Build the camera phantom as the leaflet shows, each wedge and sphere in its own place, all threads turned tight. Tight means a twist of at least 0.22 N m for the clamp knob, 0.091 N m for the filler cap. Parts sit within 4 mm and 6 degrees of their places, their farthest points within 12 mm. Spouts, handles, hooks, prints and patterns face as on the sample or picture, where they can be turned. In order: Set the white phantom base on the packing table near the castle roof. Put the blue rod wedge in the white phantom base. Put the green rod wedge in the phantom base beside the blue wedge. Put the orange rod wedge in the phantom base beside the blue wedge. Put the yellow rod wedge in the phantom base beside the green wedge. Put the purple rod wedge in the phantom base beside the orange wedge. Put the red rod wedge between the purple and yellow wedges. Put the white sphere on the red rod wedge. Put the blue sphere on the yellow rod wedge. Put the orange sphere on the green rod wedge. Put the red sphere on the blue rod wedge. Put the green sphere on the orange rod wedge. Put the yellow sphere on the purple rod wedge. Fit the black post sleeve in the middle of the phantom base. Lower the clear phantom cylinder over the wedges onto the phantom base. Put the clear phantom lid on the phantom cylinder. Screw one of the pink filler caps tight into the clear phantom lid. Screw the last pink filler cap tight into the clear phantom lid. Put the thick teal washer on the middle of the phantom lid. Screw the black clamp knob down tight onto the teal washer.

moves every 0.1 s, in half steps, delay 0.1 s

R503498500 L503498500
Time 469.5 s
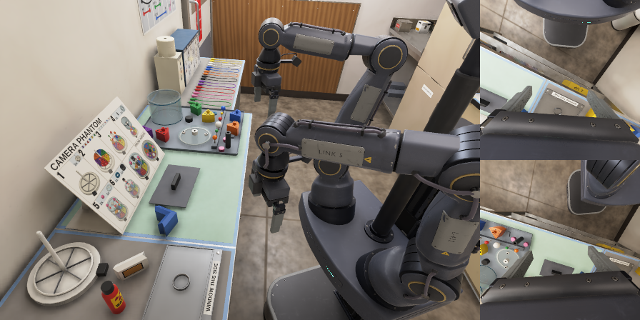C539 R525610452500600500530500405110e602560441 L521634364500600500530500405110e588561326

R503494500 L503494500
R503480500e500482500 L503482500e500482500
R501464498e500464500 L503464500e500464500
R503452500e500456500 L501452498e500456500
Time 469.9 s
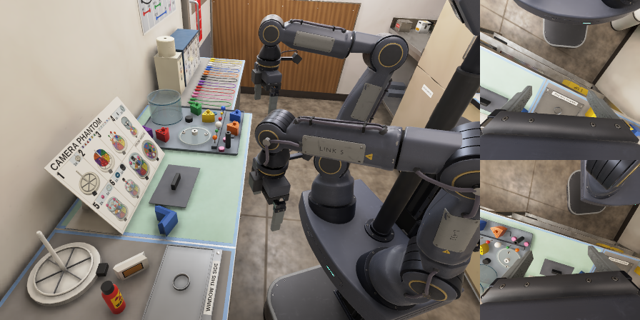C539 R524607452500600500530500405110e602558441 L521631364500600500530500405110e589560326

R503448500e500458500 L501448498e501458498
R503452500e500458500 L503452500e501458498
R504460498e500460500 L503458500e500458500
R504460498e502460501 L503462500e500460500
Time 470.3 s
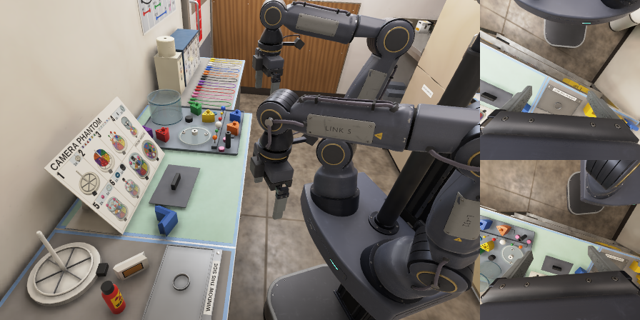C539 R525597452500600500530500405110e601549441 L521621364500600500530500405110e589550326

R503468500e501460498 L503468500e499460502
R501482498e501472498 Le499472502
L501494498
hold
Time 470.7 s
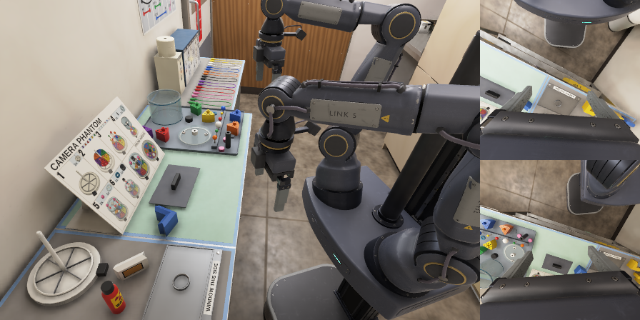C539 R525592452500600500530500405110e602541441 L521616364500600500530500405110e588542326

R503498500
hold
hold
B503497507
B509492521
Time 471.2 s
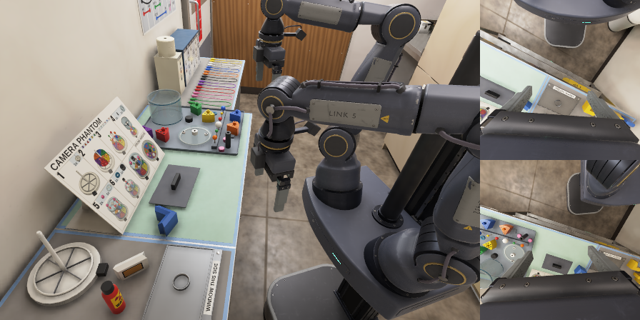C539 R524592452500600500530500405110e602541441 L521615364500600500530500405110e588542326

L500500500 B516486537
B522481550
B528477561
B530476565
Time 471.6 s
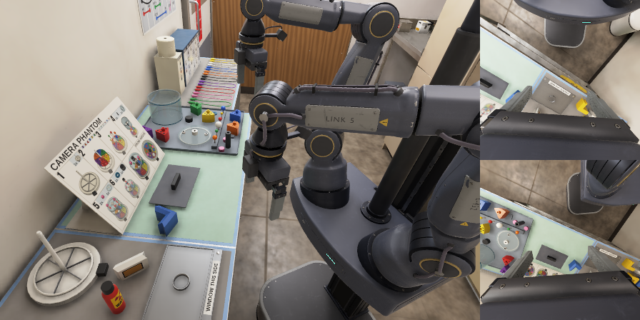C539 R504592442500600500544500410110e582541443 L514615355500600500544500410110e586542328

B531476568
B528477564
B523480554
B518485541
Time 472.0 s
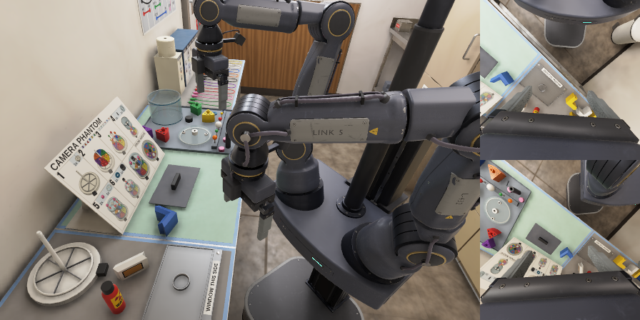C539 R481592427501600500559500419110e561541442 L506616343500600500559500419110e583542329

B512490527
hold
hold
hold
